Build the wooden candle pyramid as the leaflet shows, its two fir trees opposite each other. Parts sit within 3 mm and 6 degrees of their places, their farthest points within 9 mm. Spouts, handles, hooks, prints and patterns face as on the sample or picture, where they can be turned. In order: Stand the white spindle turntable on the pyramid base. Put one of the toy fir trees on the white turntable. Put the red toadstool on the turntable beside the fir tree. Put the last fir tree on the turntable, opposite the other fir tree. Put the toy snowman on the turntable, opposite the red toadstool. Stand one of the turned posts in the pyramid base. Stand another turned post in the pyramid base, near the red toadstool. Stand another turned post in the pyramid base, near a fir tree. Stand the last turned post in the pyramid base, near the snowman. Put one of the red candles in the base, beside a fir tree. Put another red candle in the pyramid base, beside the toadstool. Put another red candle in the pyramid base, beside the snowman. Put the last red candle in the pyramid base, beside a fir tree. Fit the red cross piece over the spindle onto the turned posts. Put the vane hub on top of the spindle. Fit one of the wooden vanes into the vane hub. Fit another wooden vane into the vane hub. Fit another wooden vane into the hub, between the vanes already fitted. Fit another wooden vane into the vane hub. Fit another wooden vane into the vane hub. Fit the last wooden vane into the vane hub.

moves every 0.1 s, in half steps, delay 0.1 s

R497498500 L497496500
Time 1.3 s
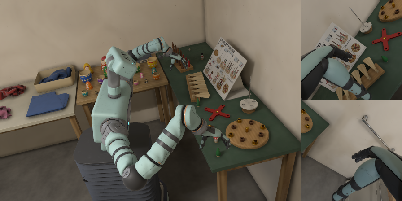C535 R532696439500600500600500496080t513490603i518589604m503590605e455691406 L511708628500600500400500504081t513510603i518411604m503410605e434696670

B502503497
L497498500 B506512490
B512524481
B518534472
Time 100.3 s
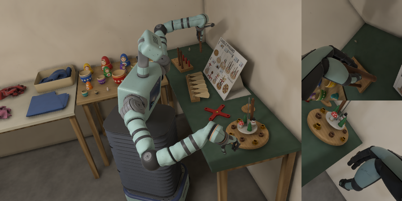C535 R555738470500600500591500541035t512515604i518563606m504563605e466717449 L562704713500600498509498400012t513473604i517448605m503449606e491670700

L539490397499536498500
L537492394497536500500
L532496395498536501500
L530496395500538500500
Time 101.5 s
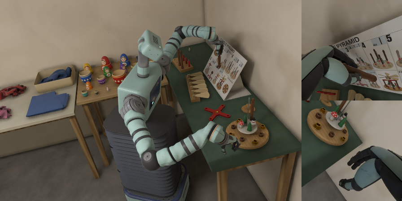C535 R555738470500600500591500541035t512515604i518563606m504563605e466717449 L580705644498600499431498428012t513473604i517448605m503449606e528676689

L503510391499538498500
L500512391497540500500
L497514390497540500500e556510446
L496516392497540500500
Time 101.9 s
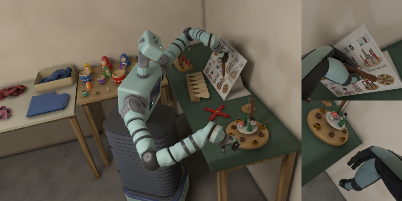C535 R554738470500600500591500541035t512515604i518563606m504563605e466717449 L581708620498600499413497451012t513473604i517448605m503449606e540677677

L494518393499542498500
L491518393499542498500
L490520391498544501500
L489522392498546501500e546552428
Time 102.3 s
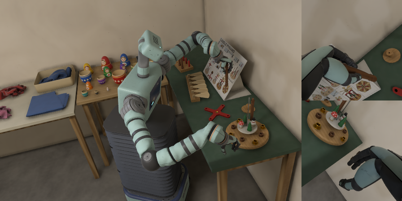C535 R554738470500600500591500541035t512515604i518563606m504563605e466717449 L580712596498600500402498480012t513473604i517448605m503449606e551682663

L486526395497546500500e541562427
L485528398497546500500e533562423
L485530398499544498500e527564420
L485534398499538498500e520564418
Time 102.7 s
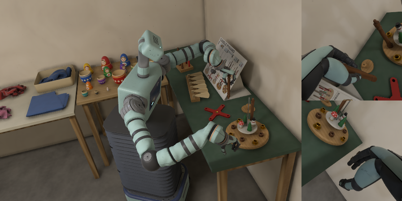C535 R554738470500600500591500541035t512515604i518563606m504563605e465717449 L578718576497600501401497510012t513473604i517448605m503449606e557691651

L487538399497528500500e512560414
L491540401497520500500
L493544410499512498500
L496544420
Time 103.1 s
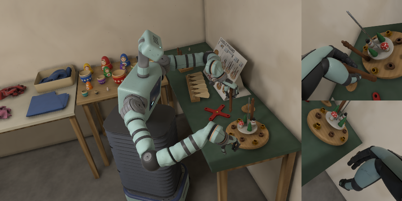C535 R554738470500600500591500541035t512515604i518563606m504563605e465717449 L576726554497600501405497532012t513473604i517448605m503449606e560703633

L500536440
L502524462
L500510484
L499502498
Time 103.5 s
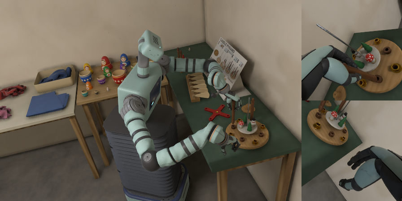C535 R554738470500600501591500541035t512515604i518563606m504563605e465717449 L576735539497600501406497533012t513473604i517448605m503449606e559708620

hold
hold
hold
hold
L499496506
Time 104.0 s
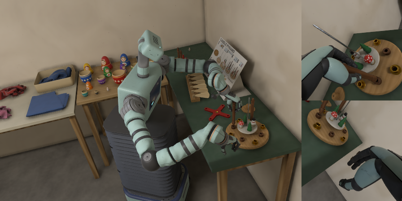C535 R554738470500600501591500541035t512515604i518563606m504563605e465717449 L576735539498600501406498533012t513473604i517448605m503449606e559709620

hold
hold
hold
L497502503502500499500
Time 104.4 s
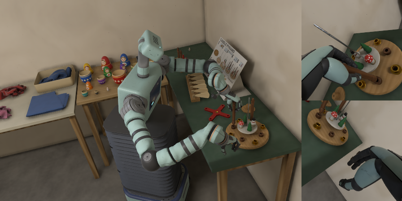C535 R554738470500600501591500541035t512515604i518563606m504563605e465717449 L576735539498600501406498533012t513473604i517448605m503449606e559709620

L497504503503500497500
L497504503
L497506503
L498508504
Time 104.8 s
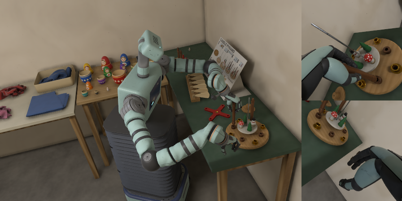C535 R554738470500600501591500541035t512515604i518563606m504563605e465717449 L576736539499600502406498533012t513473604i517448605m503449606e559709620

L498508504
hold
hold
L500502503
